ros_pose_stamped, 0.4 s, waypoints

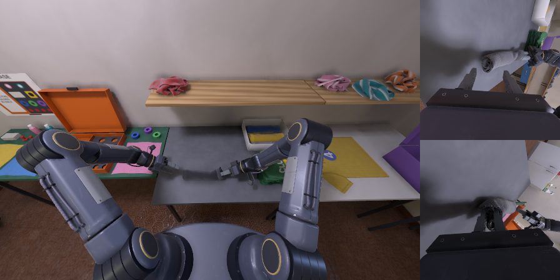R 450 -69 38, 2 81 -59, -60 48 64, 15. L 452 204 82, 2 -75 -66, -3 -66 75, 61. Base. Head 0 48. Camera 52 1 774, 67 0 -74, 0 -100 0
right_pose: {position: {x: 0.4505, y: -0.0686, z: 0.0379}, orientation: {x: -0.278, y: 0.847, z: 0.427, w: 0.153}}
right_gripper: {position: 0.0152}
left_pose: {position: {x: 0.4516, y: 0.2037, z: 0.0815}, orientation: {x: 0.911, y: -0.010, z: 0.018, w: 0.411}}
left_gripper: {position: 0.0610}
base: {forward: 0.0000, left: 0.0000, turn_left: 0.000}
head: {pan: 0.002, tilt: 0.837}

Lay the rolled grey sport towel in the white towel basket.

right_pose: {position: {x: 0.4505, y: -0.0684, z: 0.0380}, orientation: {x: -0.278, y: 0.847, z: 0.427, w: 0.153}}
right_gripper: {position: 0.0140}
left_pose: {position: {x: 0.4512, y: 0.1863, z: 0.0924}, orientation: {x: 0.885, y: -0.329, z: 0.101, w: 0.313}}
left_gripper: {position: 0.0730}
base: {forward: 0.0001, left: 0.0000, turn_left: 0.000}
head: {pan: 0.005, tilt: 0.836}
